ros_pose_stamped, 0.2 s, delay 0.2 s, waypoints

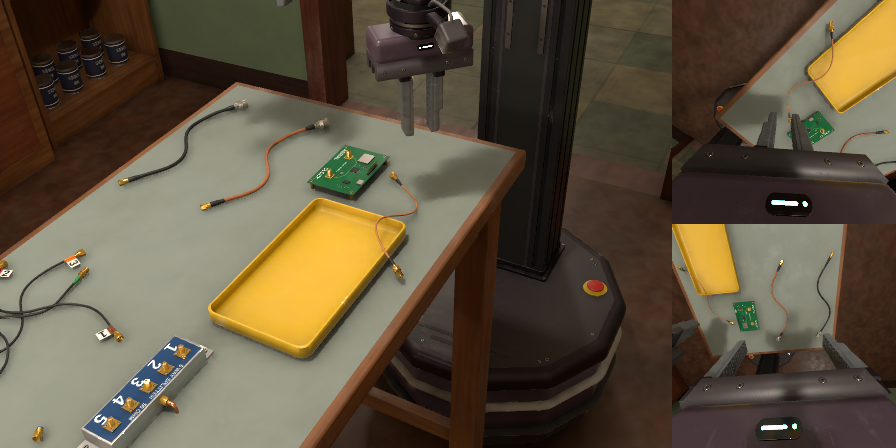R 461 -187 247, 0 0 -100, 0 -100 0, 110. L 459 50 117, 0 1 -100, 68 -73 -1, 20. Camera 1187 408 599, -65 -44 -61, -51 86 -7
right_pose: {position: {x: 0.4607, y: -0.1872, z: 0.2475}, orientation: {x: -1.000, y: 0.001, z: 0.001, w: 0.001}}
right_gripper: {position: 0.1100}
left_pose: {position: {x: 0.4589, y: 0.0500, z: 0.1166}, orientation: {x: -0.930, y: -0.368, z: 0.000, w: 0.004}}
left_gripper: {position: 0.0200}

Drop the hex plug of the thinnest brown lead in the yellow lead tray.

right_pose: {position: {x: 0.4609, y: -0.1867, z: 0.2474}, orientation: {x: -1.000, y: 0.001, z: 0.001, w: 0.000}}
left_pose: {position: {x: 0.4375, y: 0.0130, z: 0.0672}, orientation: {x: -0.885, y: -0.466, z: 0.001, w: 0.003}}
